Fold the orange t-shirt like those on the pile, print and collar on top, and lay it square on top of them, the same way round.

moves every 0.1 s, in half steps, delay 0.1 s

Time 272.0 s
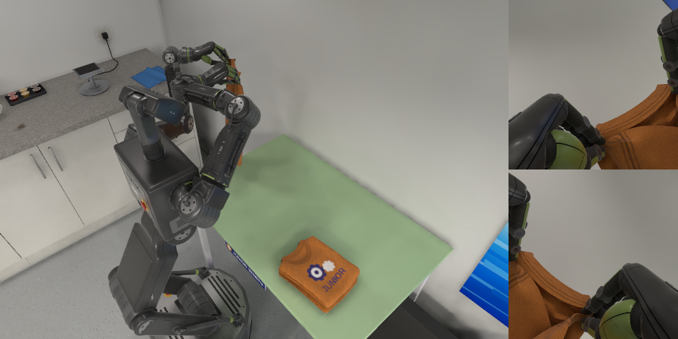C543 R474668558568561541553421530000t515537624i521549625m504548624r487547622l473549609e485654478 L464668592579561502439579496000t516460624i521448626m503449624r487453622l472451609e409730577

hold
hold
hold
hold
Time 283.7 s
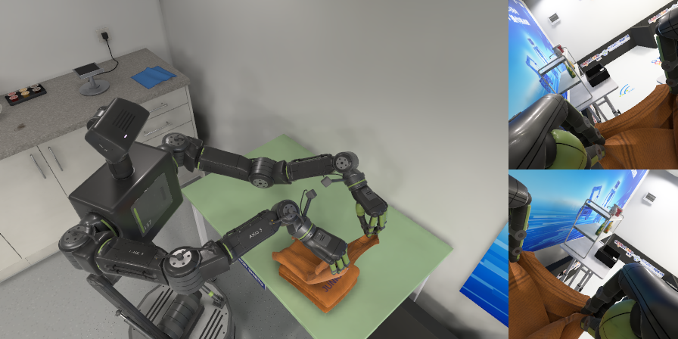C543 R552722390535593493575468443000t516538624i521550626m504548624r487547622l473549609e449688366 L577722414507593465445533577000t516460624i521448626m503449624r487453622l472451609e498714476

R500502496500500500500 L498502496502498499500
hold
R496496500
L496496500
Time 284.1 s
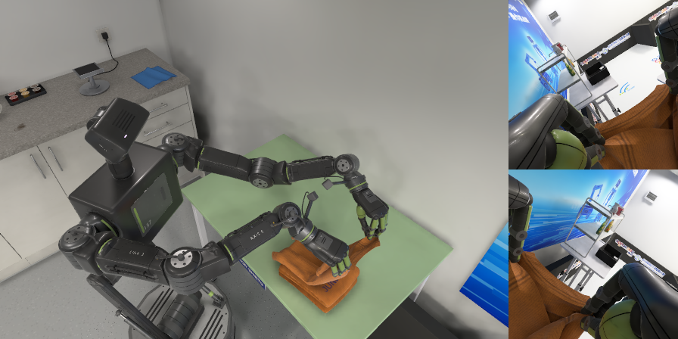C543 R553723389535594493575468443000t516538624i521550626m504548624r487547622l473549609e450689366 L578723414507594465444532577000t516460624i521448626m503449624r487453622l472451609e498714475

hold
hold
L495496498
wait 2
R495504498 L496502500501502502500
R495510498 L496510500
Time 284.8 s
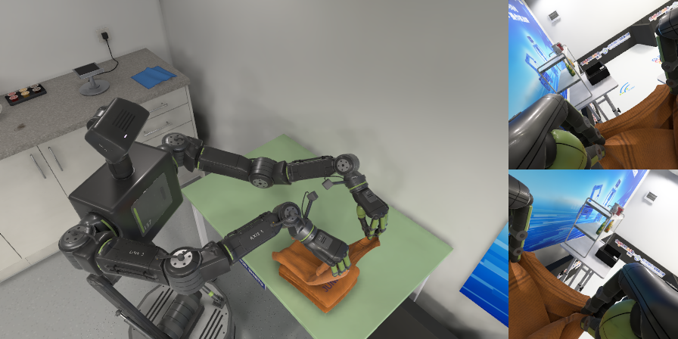C543 R553723389535593493575468443000t516538624i521550626m504548624r487547622l473549609e450689366 L578723413507594466444532577000t516460624i521448626m503449624r487453622l472451609e498714475

R497518499501500502500 L493516499
R496524500 L494522501501500502500
R495530503503500501500 L495530503
R493532504504502503500 L493532504501500502500
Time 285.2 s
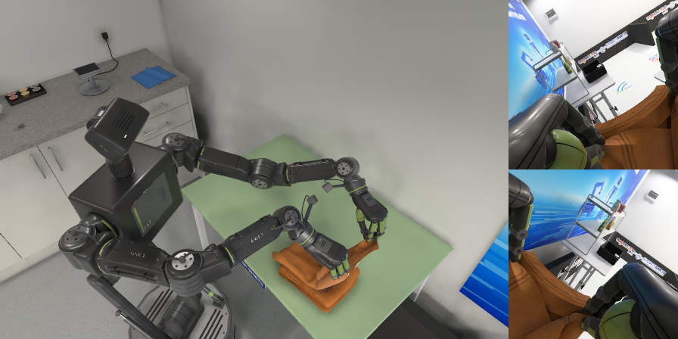C543 R552728389534594493576469443000t516538624i521550626m504548624r487547622l473549609e450691366 L578728414505594466445531577000t516460624i521448626m503449624r487453622l472451609e497715475

R491532505 L489532505504500503500
R488532508504500503500 L488530511504500503500
R482526514505500504500e497508499 L483526515504500503500
R478520518505500504500 L476520519505500504500
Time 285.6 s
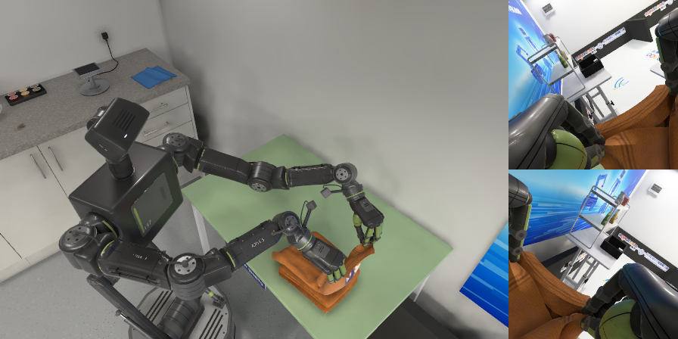C543 R551736391532595496576472441000t516538624i521550626m504548624r487547622l473549609e450695366 L576736416503595468444528578000t516460624i521448626m503449624r487453622l472451609e496720476

R474514520 L472516521505500504500
R472516521502500504500 L473514523504500503500
R473514523504500503500 L474512524504500503500
R474514524504500503500 L474514524
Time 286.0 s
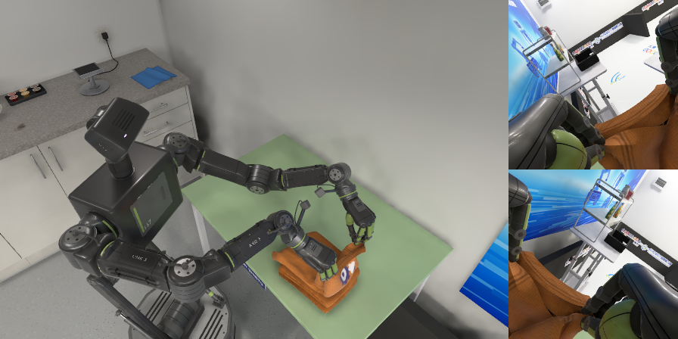C543 R546740396529596498577475441000t516538624i521550626m504548624r487547622l473549609e450696365 L571740420501596471443525579000t516460624i521448626m503449624r487453622l472451609e494727481

R473514523 L473516523501500502500
R473516523502500504500 L473516523502500504500
R475516522e498526501 L475514522
R475516522503500501500e502528504 L475514522503500501500
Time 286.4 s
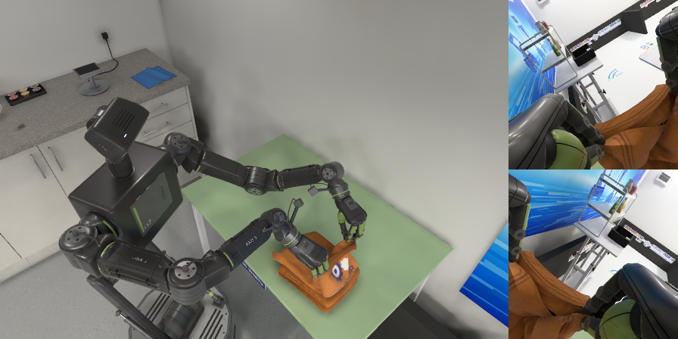C543 R541744401527596499577478440000t516538624i521550626m504548624r487547622l473549609e450698365 L566744426499596472443523579000t516460624i521448626m503449624r487453622l472451609e492734485

R475516522503500501500 L473516523503500501500
R475514522 L473514523
R475516522501500502500 L475516522501500502500
R475518522 L478518523
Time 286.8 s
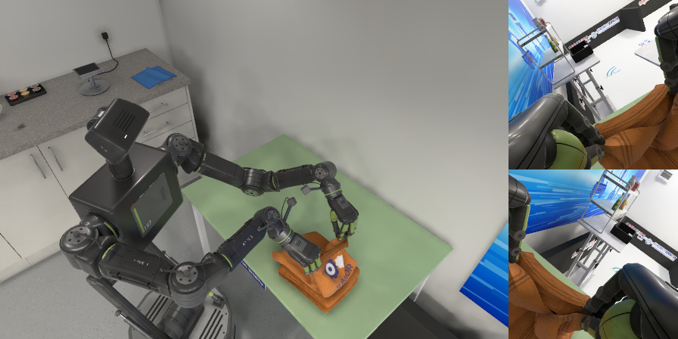C543 R536748406527596501577479440000t516538624i521550626m504548624r487547622l473549609e449703364 L561748431499596473443521579000t516460624i521448626m503449624r487453622l472451609e489741490

R475520522 L478518523
R475520522 L475520522
R477520521 L476520519
R478522518 L478522518
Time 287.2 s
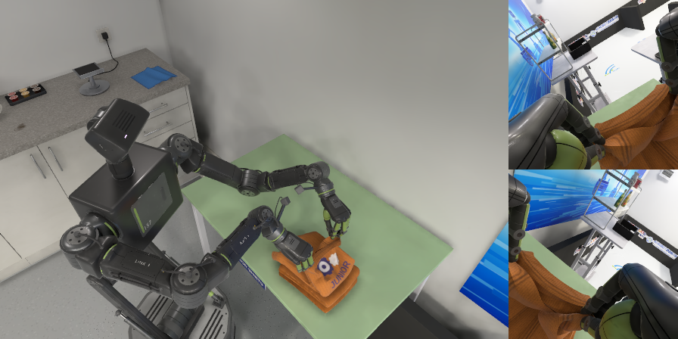C543 R531753411526596501577479440000t516538624i521550626m504548624r487547622l473549609e450705365 L556753436498596473442521579000t516460624i521448626m503449624r487453622l472451609e485746495

R480520514499500498500e496532506 L481520516
R484518513e497532508 L485518514499502498500e483514506
R487514509e499520507 L488512511
R489510505 L488510506500500500500
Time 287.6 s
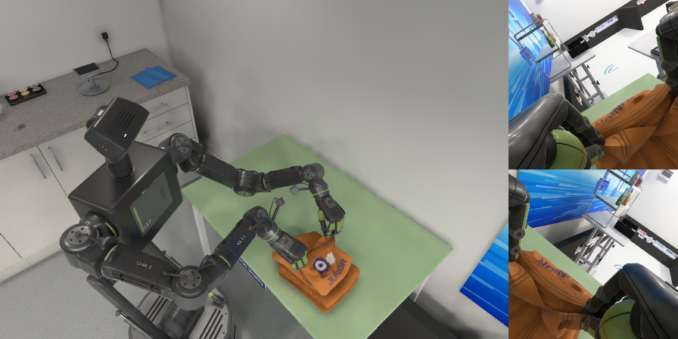C543 R528758415527596500577479440000t516538624i521550626m504548624r487547622l473549609e449711367 L553758439498596472443522579000t516460624i521448626m503449624r487453622l472451609e480750498

R493502504499500498500
L496500500
R497498499
hold
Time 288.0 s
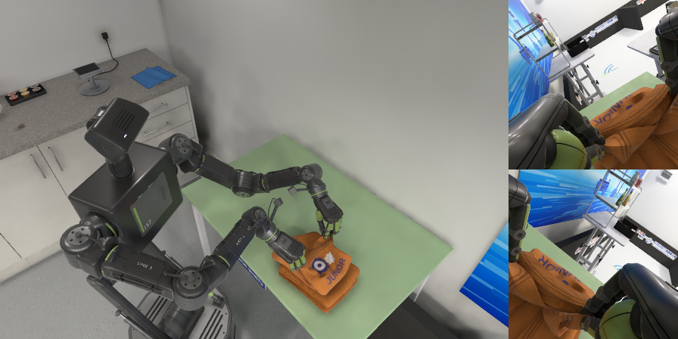C543 R527759415528596500577478440000t516538624i521550626m504548624r487547622l473549609e449712367 L552759440498596472443522579000t516460624i521448626m503449624r487453622l472451609e479752499

hold
hold
L499496498
hold
L497498499
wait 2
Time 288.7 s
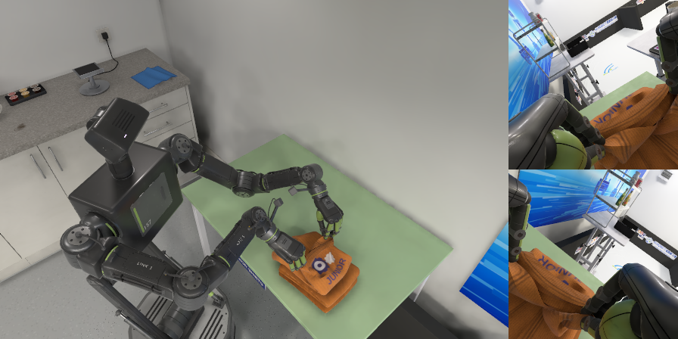C543 R527759415528596500577478440000t516538624i521550626m504548624r487547622l473549609e449712367 L552759440498596472443522579000t516460624i521448626m503449624r487453622l472451609e479752499

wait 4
R498488496 L499488498499500498500
R500478496499500498500 L502478495
R504468491496500497500 L505466493498500496500
R507460487496500497500 L508460489498498496500
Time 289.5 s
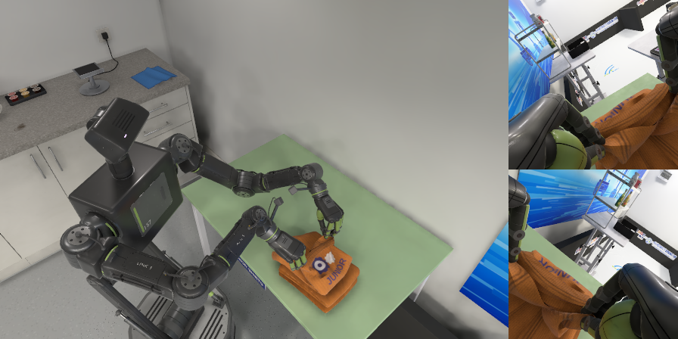C543 R527757415528596500577477440000t516538624i521550626m504548624r487547622l473549609e449711367 L553757440499596472443523579000t516460624i521448626m503449624r487453622l472451609e480751499

R510456484496500497500 L511456486495498496500
R512458483495500496500 L513456482495500496500
R516460478495500496500 L516458478495500494500
R518462478495500496500e500476496 L517462476495500494500
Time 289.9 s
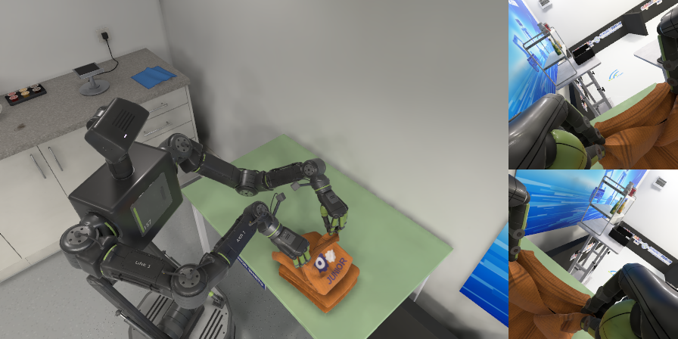C543 R530748412530595497577474441000t516538624i521550626m504548624r487547622l473549609e449707366 L556748437502595469443526578000t516460624i521448626m503449624r487453622l472451609e483747496

R520466474495500494500e500476496 L519466475495500494500
R521468471494500492500 L522468473494498492500
R521472471495500494500 L524472472494498492500
R523474470495500494500 L523474470495500494500
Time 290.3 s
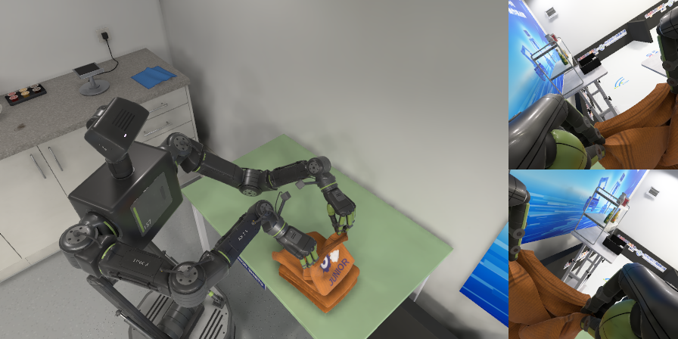C543 R535741406534594493575468443000t516538624i521550626m504548624r487547622l473549609e449702365 L561741431507594465444532576000t516460624i521448626m503449624r487453622l472451609e487743492

R525480469494500492500 L523478470495500494500
R525482469492500493500 L523482470493500495500
R519486475 L519486475495500494500
R512490485498500496500 L512490483495500496500
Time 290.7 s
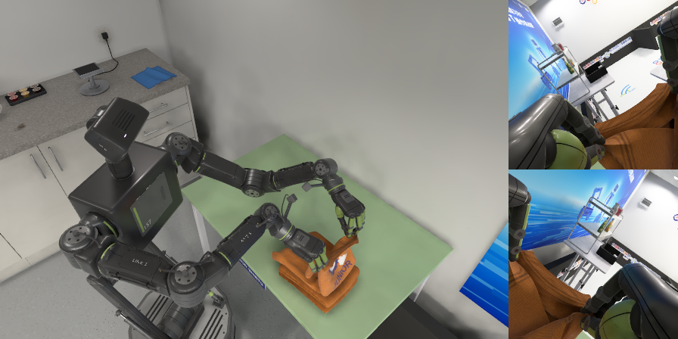C543 R542737400539592488574462444000t516538624i521550626m504548624r487547622l473549609e449701364 L567737425511591461446538575000t516460624i521448626m503449624r487453622l472451609e489738487

R504494491498500496500 L504492491
hold
hold
L496498500
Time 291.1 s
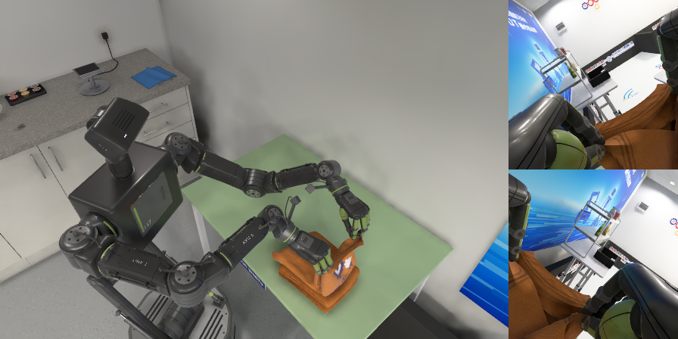C543 R544736397540591487573460445000t516538624i521550626m504548624r487547622l473549609e449701364 L569735422512590459447541574000t516460624i521448626m503449624r487453622l472451609e490737485

hold
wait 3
B506498500
B516493500
B528488500
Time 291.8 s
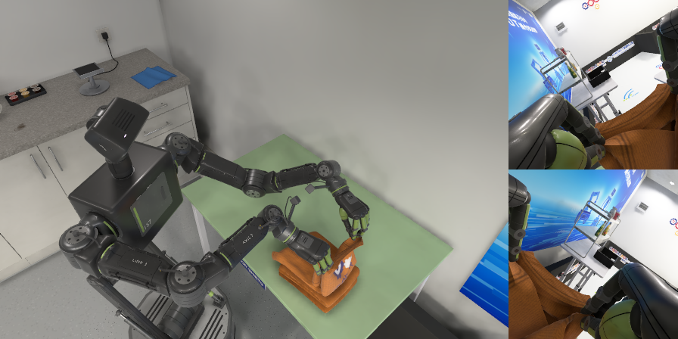C543 R544735397540591487573459445000t516538624i521550626m504548624r487547622l473549609e450701363 L569735422512590459447541574000t516459624i521448626m503449624r487453622l472451609e491737485

B535485500
B535484500
B528487500
B516493500
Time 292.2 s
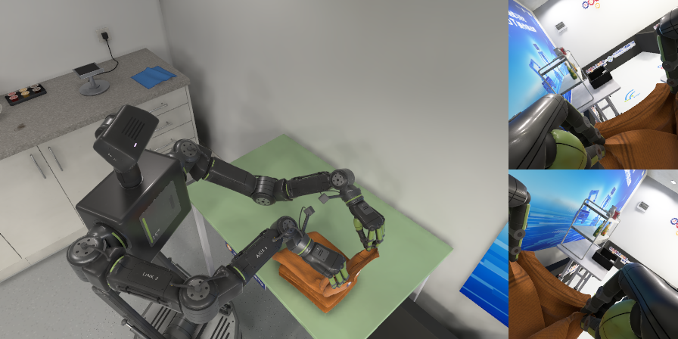C543 R555737385540591487573460445000t516538624i521550626m504548624r487547622l473549609e459701352 L580736409512591459446540574000t516459624i521448626m503449624r487453622l472451609e501736473

hold
hold
hold
hold
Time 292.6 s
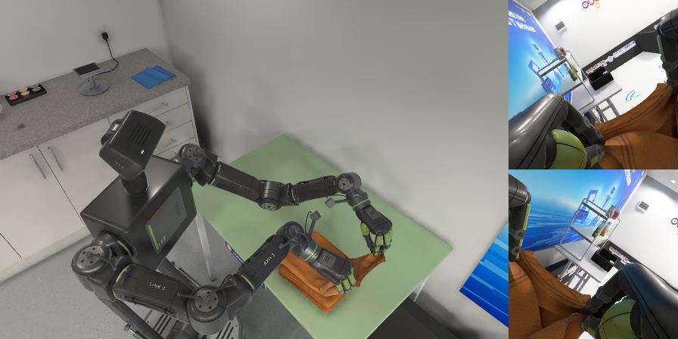C543 R557735383540591487573459445000t516538624i521550626m504548624r487547622l473549609e462700348 L582735408513590459447541574000t516459624i521448626m503449624r487453622l472451609e503737471

hold
hold
hold
hold
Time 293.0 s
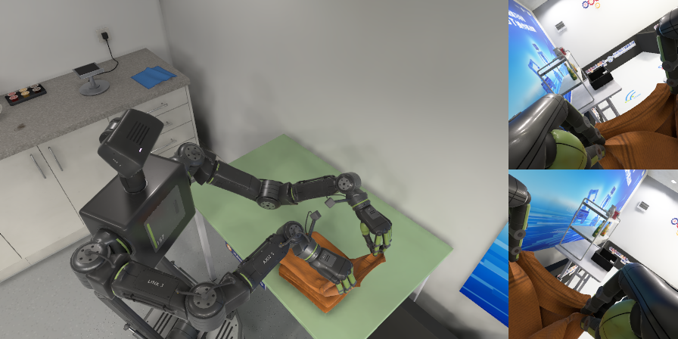C543 R557736382540591487573460445000t516538624i521550626m504548624r487547622l473549609e462701349 L583736407512591459447540574000t516459624i521448626m503449624r487453622l472451609e503737470

hold
hold
hold
hold
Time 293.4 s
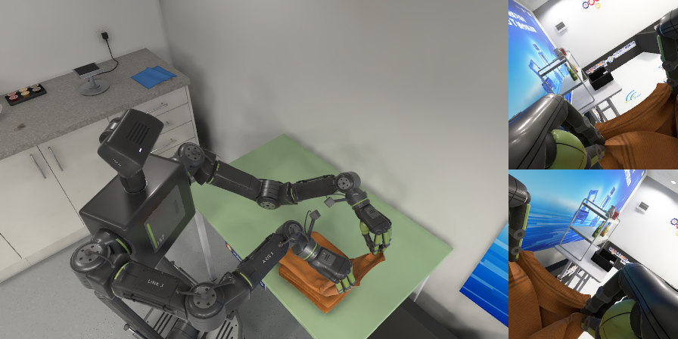C543 R557736383540591487573460445000t516538624i521550626m504548624r487547622l473549609e462701349 L582736408512590459447541574000t516459624i521448626m503449624r487453622l472451609e503737470

hold
hold
R498498496499500498500 L498498496499500498500
R501500493498500496500 L500500496498500496500
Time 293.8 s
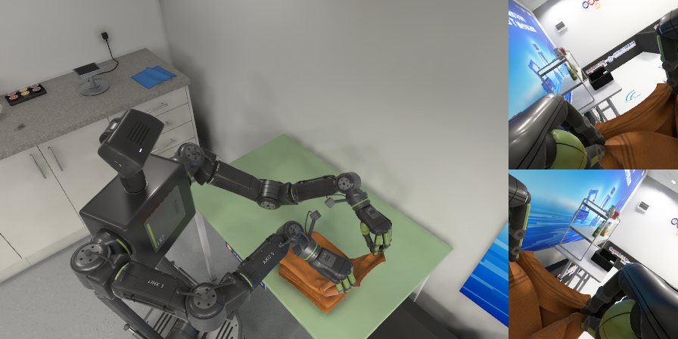C543 R557736382540591487573460445000t516538624i521550626m504548624r487547622l473549609e462701349 L582736407512590459447541574000t516459624i521448626m503449624r487453622l472451609e503737470

R502504490496500497500 L503504492496500497500
R505504488495500496500 L505506488495500496500
R509506487495500494500 L508506485495500494500
R510506484495500494500 L510506484495500494500
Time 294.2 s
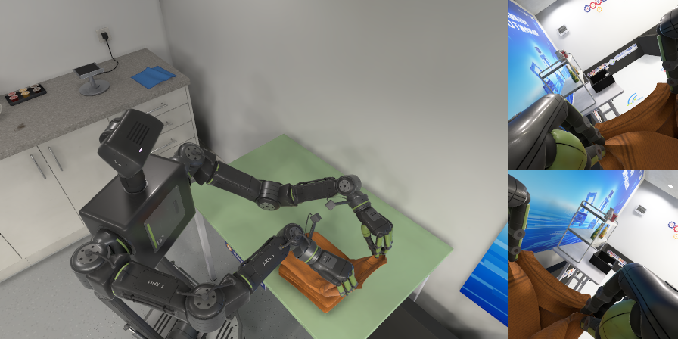C543 R558737381542589485572457446000t516538624i521550626m504548624r487547622l473549609e462701349 L584737405514589457448544573000t516459624i521448626m503449624r487453622l472451609e503737469

R510506484494500492500 L511506481495500494500
R511508481494500492500 L511506481494500492500
R512508480495500494500 L511508481494500492500
R512506480493500495500 L512506480495500494500
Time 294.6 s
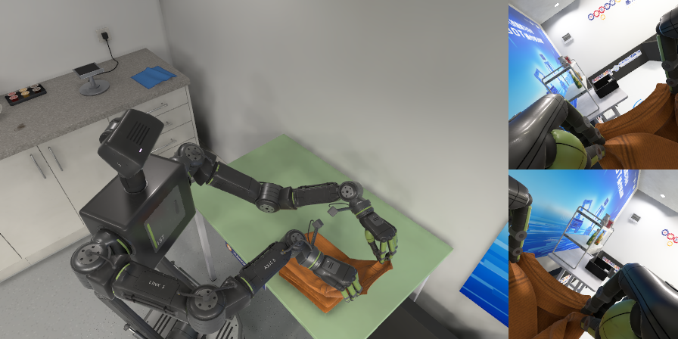C543 R562739377547586481570450448000t516538624i521550626m504548624r487547622l473549609e462703349 L587739402519586453450550571000t516459624i521448626m503449624r487453622l472451609e503737467

R513506482493500495500 L512504480495500494500
R512504480495500494500 L512504480495500494500
R512504480496500493500 L513504482495500496500
R514504479497500495500 L512504480495500496500
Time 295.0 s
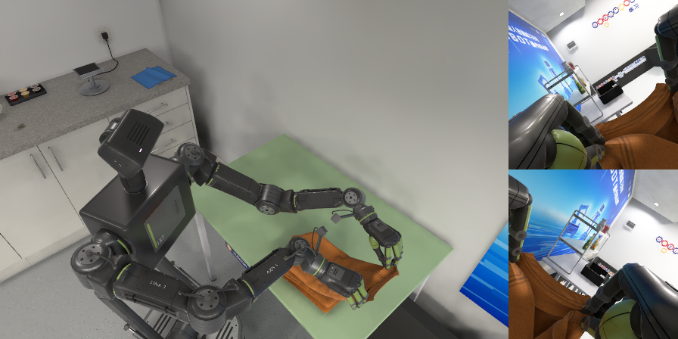C543 R566740373550583477568445451000t516538624i521550626m504548624r487547622l473549609e462705349 L591741397522583449453555569000t516459624i521448626m503449624r487453622l472451609e503736463

R515504481495500496500 L512502480495500496500
R513504482495500496500e501520511 L513504482495498496500
R513504482495500496500 L513502482495498496500
R512504480 L512502480496500497500
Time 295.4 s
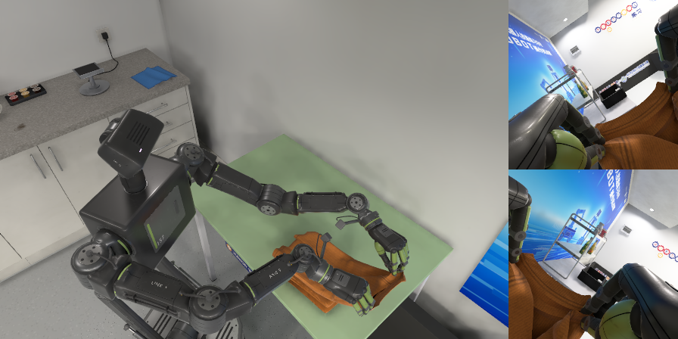C543 R570742369553581474566442453000t516538624i521550626m504548624r487547622l473549609e462708351 L595742393525581447454558567000t516459624i521448626m503449624r487453622l472451609e504732460

R512500480498500496500 L512500483498500496500
R512500483498500496500 L508500485498500496500
R507500487 L505500488
R503500492499500498500 L500498491
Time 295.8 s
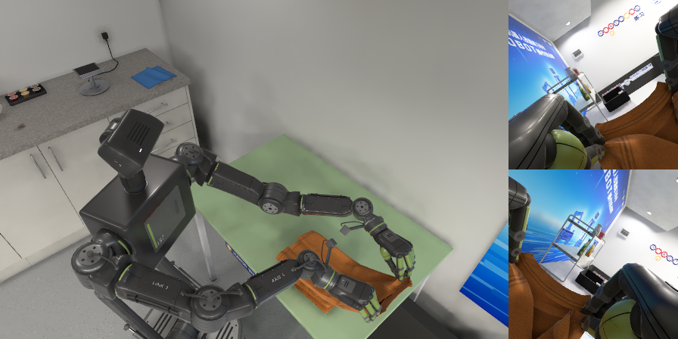C543 R573743365555579473565439454000t516538624i521550626m504548624r487547622l473549609e463709352 L599743389526579445455561566000t516459624i521448626m503449624r487453622l472451609e506726457

L497496495
hold
L494496501
R497496499
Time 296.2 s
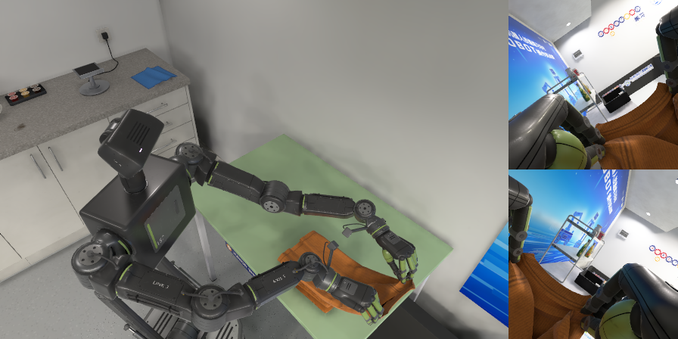C543 R574743364555579472564439454000t516538624i521550626m504548624r487547622l473549609e463710353 L600743388527579445455561566000t516459624i521448626m503449624r487453622l472451609e507723455

hold
hold
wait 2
L492496502
hold
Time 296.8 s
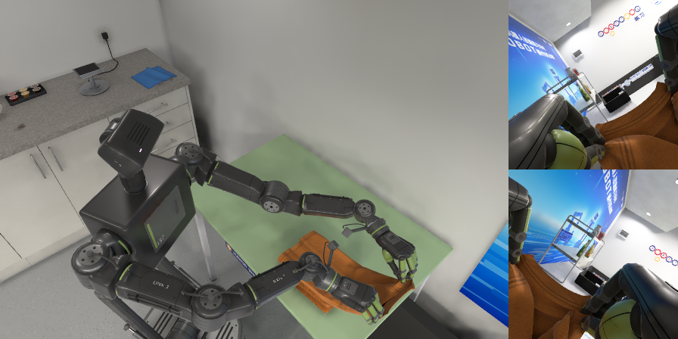C543 R574743364555579472564439454000t516538624i521550626m504548624r487547622l473549609e463710353 L600743388527579445455561566000t516459624i521448626m503449624r487453622l472451609e507723455

hold
hold
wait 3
R493494504501500502500 L491492505
R488490508 L487488509501500502500
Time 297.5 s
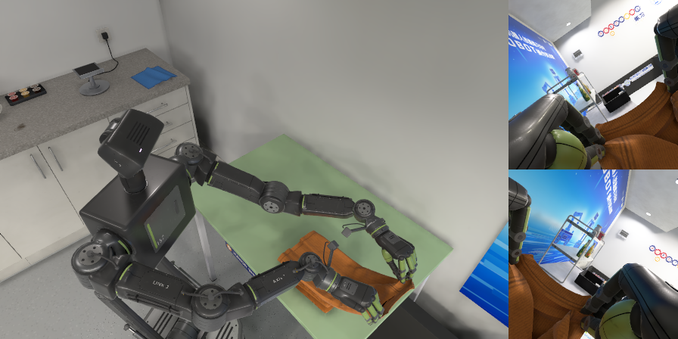C543 R574743364555579472565439454000t516538624i521550626m504548624r487547622l473549609e463710353 L599743388527579445455561566000t516459624i521448626m503449624r487453622l472451609e507724456

R486486512503500501500 L485484514
R482484514504500503500 L481482516504500503500
R480480517505500504500 L479480520505500504500
R477478521505502506500 L476480523505500504500
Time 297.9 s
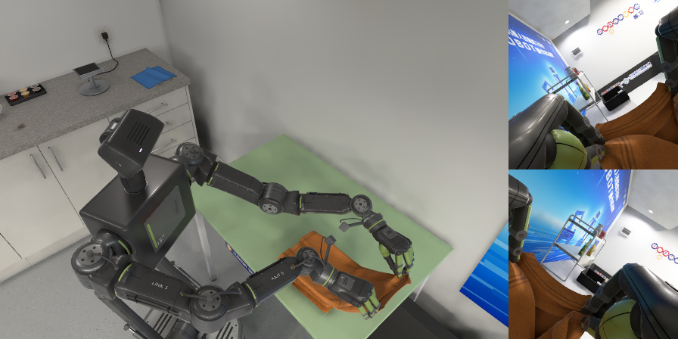C543 R571741367553581474566441453000t516538624i521550626m504548624r487547622l473549609e463709351 L597741392525581446454559567000t516459624i521448626m503449624r487453622l472451609e505728458

R474480524505502506500 L472478525505500506500
R472482528505500506500 L472480528505502506500
R470484529508500507500e501486497 L472482530507502505500
R471486531508500507500 L472486530508500507500
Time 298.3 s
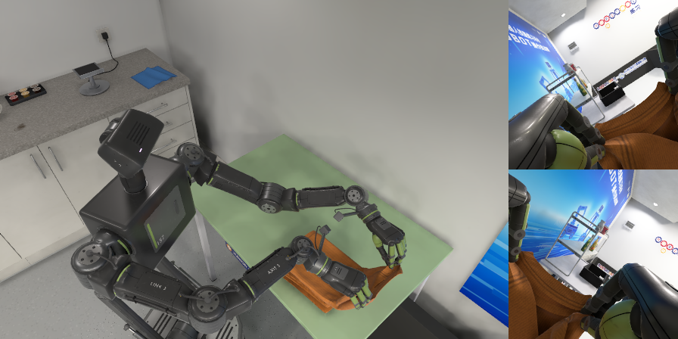C543 R566737373549584477568447450000t516538624i521550626m504548624r487547622l473549609e462706350 L591737398521584450452554569000t516459624i521448626m503449624r487453622l472451609e504733463

R471486531508500507500 L471488531508500507500
R470488529508500507500 L470488529508500507500
R472490528508500507500 L471488531509500509500
R472490528507500510500 L471488531507500510500
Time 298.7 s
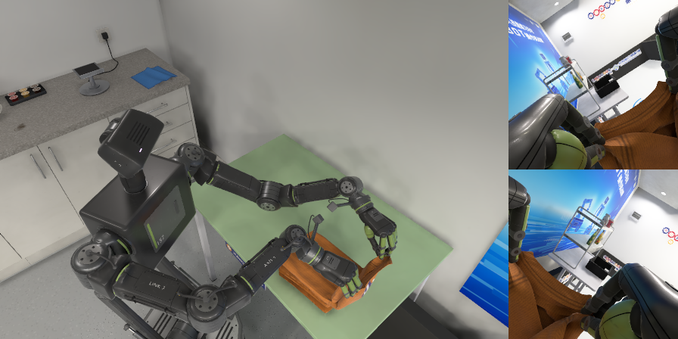C543 R560735380545588483571454447000t516538624i521550626m504548624r487547622l473549609e462704349 L585735405517588455449547572000t516459624i521448626m503449624r487453622l472451609e503736468

R471492531507500510500 L471490531506500508500
R469494532508500507500 L471494531508502507500
R469498532508500507500e504494507 L471498531508502507500
R470500529508500507500 L470500529508500507500
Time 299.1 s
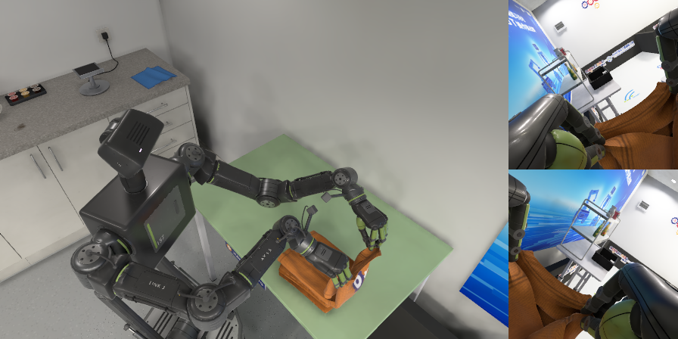C543 R554734387539591488574461444000t516538624i521550626m504548624r487547622l473549609e463704350 L579734412511591460447539575000t516459624i521448626m503449624r487453622l472451609e503738473

R470502529507500505500 L470504529508500507500
R470506529505500506500 L470506529505500506500
R472510528505500506500e501496506 L469508527505500506500
R471512526505500506500e503486505 L472512528507500505500
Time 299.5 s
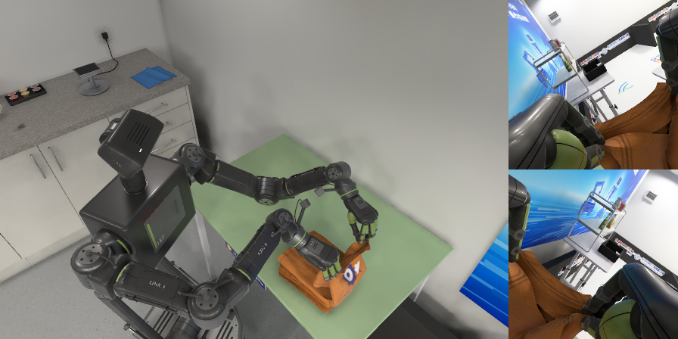C543 R548736394534594493575468443000t516538624i521550626m504548624r487547622l473549609e463704351 L573736419506593465445533576000t516459624i521448626m503449624r487453622l472451609e501741478

R471514526505500506500e504490507 L472512528505500506500
R471516526505500506500 L471516526505500506500
R472512528505500504500 L473512527
R472518528504500503500 L472516525504502503500
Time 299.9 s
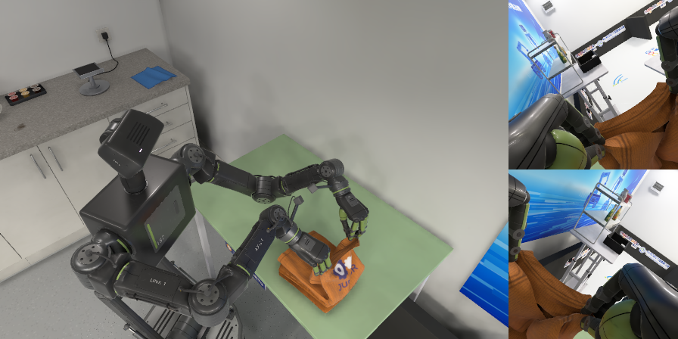C543 R542740400530595496577473441000t516538624i521550626m504548624r487547622l473549609e464702352 L567739425503595468443528578000t516459624i521448626m503449624r487453622l472451609e499744483

R472520525504500503500 L472520525505502504500
R473522523504500503500 L474522524505500504500
R475522522504500503500 L474522524
R475524522 L473524523503500501500
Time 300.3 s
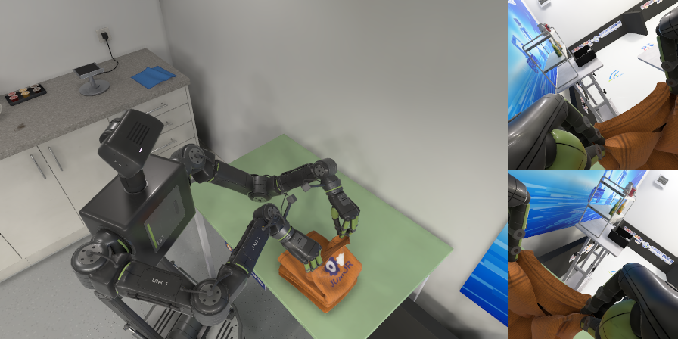C543 R536745406529596499577476441000t516538624i521550626m504548624r487547622l473549609e464706354 L562745431500596471443524578000t516459624i521448626m503449624r487453622l472451609e495748489

R475526522501500502500 L475524522
R475526522501500502500 L477524521501500502500
R475526522 L477526521
R477528521 L477528521
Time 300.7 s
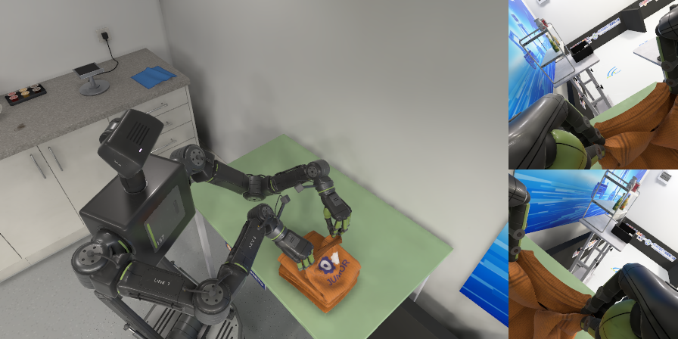C543 R532751411527596500577478441000t516538624i521550626m504548624r487547622l473549609e464710356 L557751436500596472443523579000t516459624i521448626m503449624r487453622l472451609e489753493

R480526519 L479528520
R480526517 L481526516
R482522514 L484522513
R485518510 L486518512
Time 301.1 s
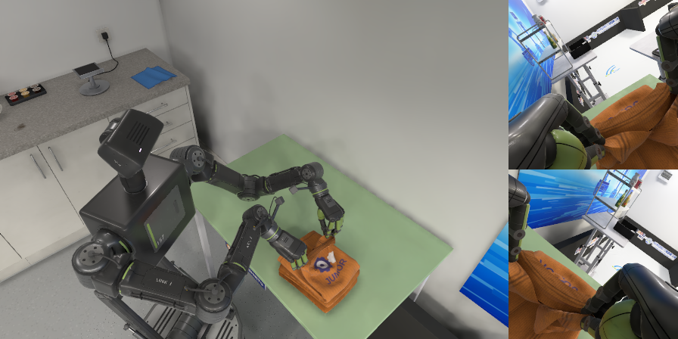C543 R527757415527596500577478441000t516538624i521550626m504548624r487547622l473549609e464714359 L553757440499596472443523579000t516459624i521448626m503449624r487453622l472451609e483757498

R489514505 L488514508
R491510505 L491508505
R495506503 L495504503
hold
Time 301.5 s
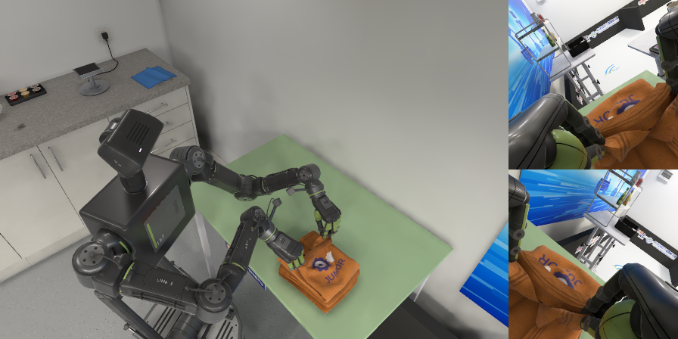C543 R526761417527596500577478441000t516538624i521550626m504548624r487547622l473549609e463717360 L551760442499596472443523579000t516459624i521448626m503449624r487453622l472451609e480759499

hold
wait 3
L499498498
hold
hold
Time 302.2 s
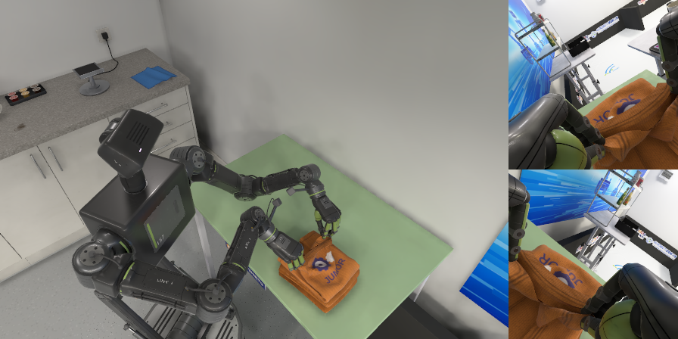C543 R526761417527596500577478441000t516538624i521550626m504548624r487547622l473549609e463717361 L551761442499596472443523579000t516459624i521448626m503449624r487453622l472451609e480759499

hold
R495502503495500496500e498510510 L496502502497500495500
R492508506490500489500e497520517 L492508506491500491500
R488514513486500485500e496532527 L488514513486500485500
R488518515482500482500e493538530 L488518515482500482500
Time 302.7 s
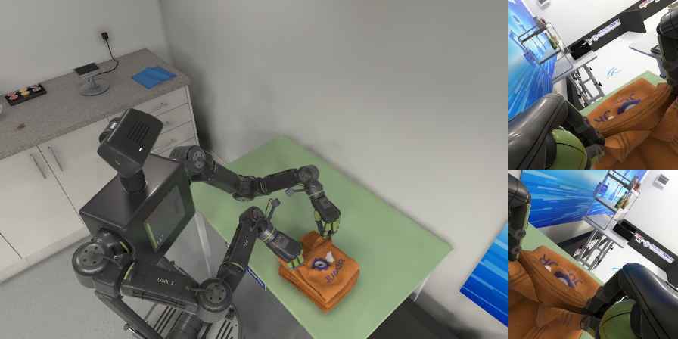C543 R526762418531595496576473441000t516538624i521550626m504548624r487547622l473549609e463719362 L551762442502595469443527578000t516459624i521448626m503449624r487453622l472451609e477760500

R488520515481500480500e492538533 L488520515481500480500
R487522514480500479500e489538532 L488522513481500480500
R488522513480500479500e486542534 L488522513481500480500
R490522512479500481500e484540535 L489522514481500480500
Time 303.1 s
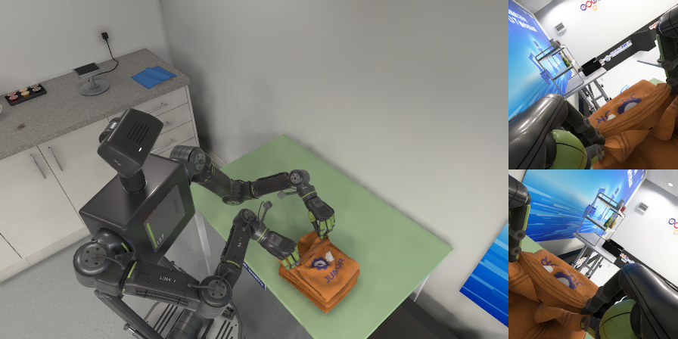C543 R524766421544588483571454447000t516538624i521550626m504548624r487547622l473549609e461728369 L549766445516588456449546573000t516459624i521448626m503449624r487453622l472451609e465766501

R488524513479500481500e484538535 L488524513481500480500
R488522513481500480500e483536533 L488524513481500480500
R491518509485500483500e483532529 L491518509484500486500
R494514505489500488500e488522520 L494512505488500490500
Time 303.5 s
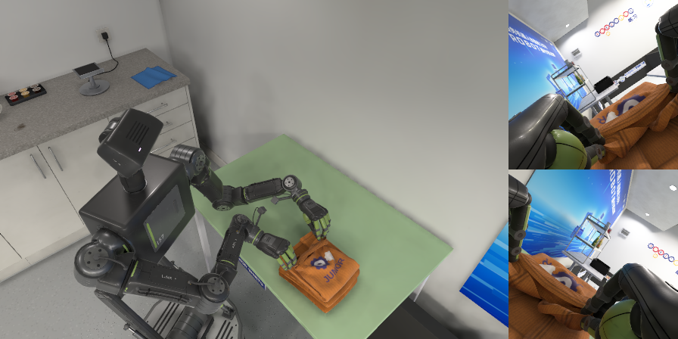C543 R522771423556577471563437455000t516538624i521550626m504548624r487547622l473549609e458736376 L548771448528577443457563565000t516459624i521448626m503449624r487453622l472451609e455771498

R495506503495500494500e493510513 L496506502495500494500
hold
hold
hold
